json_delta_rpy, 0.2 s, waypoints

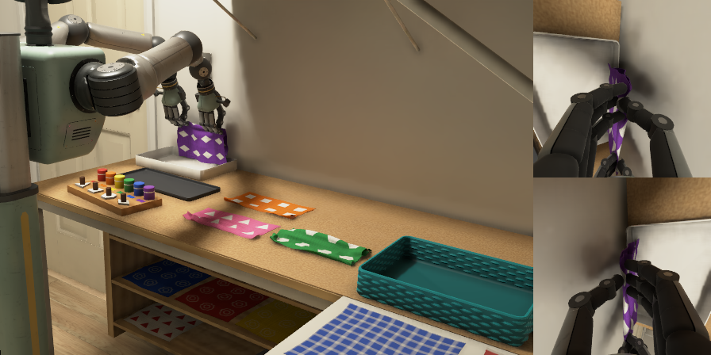R 771 -26 932, 38 -3 -92, -92 7 -39, 0, tips 0 -6 143, 23 12 147, 0 11 147, -23 12 147. L 778 142 932, 39 -2 -92, 92 -7 39, 0, tips 0 4 143, 23 -3 144, 0 -12 148, -23 -1 144. Base. Camera -957 -1277 1373, 82 50 -28, 52 -85 3

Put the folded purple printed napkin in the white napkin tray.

{"right": {"position": {"x": -9.9, "y": 0.1, "z": -9.8}, "rotation": {"roll": 0.0, "pitch": 0.1, "yaw": 0.0}, "thumb": {"thumb_x": 0.0, "thumb_y": 6.7, "thumb_z": -3.1}, "index": {"index_x": 0.0, "index_y": -0.2, "index_z": 0.0}, "middle": {"middle_x": 0.0, "middle_y": -8.3, "middle_z": -3.1}, "ring": {"ring_x": 0.0, "ring_y": -0.2, "ring_z": -0.2}}, "left": {"position": {"x": -9.8, "y": 0.9, "z": -10.0}, "rotation": {"roll": -0.1, "pitch": 0.1, "yaw": 0.1}, "thumb": {"thumb_x": 0.0, "thumb_y": -7.4, "thumb_z": -3.4}, "index": {"index_x": 0.0, "index_y": -0.4, "index_z": -0.2}, "middle": {"middle_x": 0.0, "middle_y": 10.9, "middle_z": -4.3}, "ring": {"ring_x": 0.0, "ring_y": -0.4, "ring_z": -0.5}}}
